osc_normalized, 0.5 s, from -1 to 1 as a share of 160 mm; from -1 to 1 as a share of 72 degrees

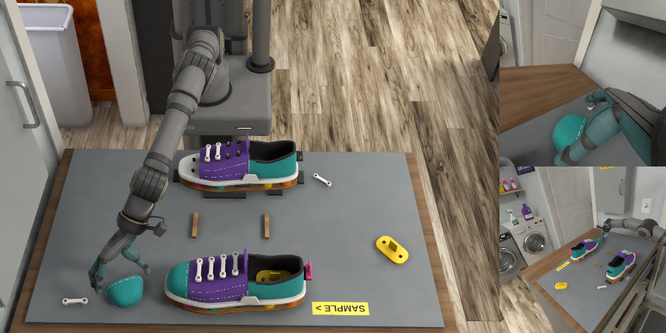R 725 -137 923, 37 17 -91, 41 -91 0, 81, tips 13 -14 101, 18 92 103, 3 93 104. Base. Camera 1359 125 1997, -67 0 -75, -1 100 1

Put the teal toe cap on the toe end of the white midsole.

[-0.005, -0.008, -0.156, 0.000, -0.007, 0.000, -1.00, 0.000, 0.000, 0.000, 0.000, 0.000, 0.000, 0.000, 0.000, 0.000, 0.000, 0.000, 0.000]
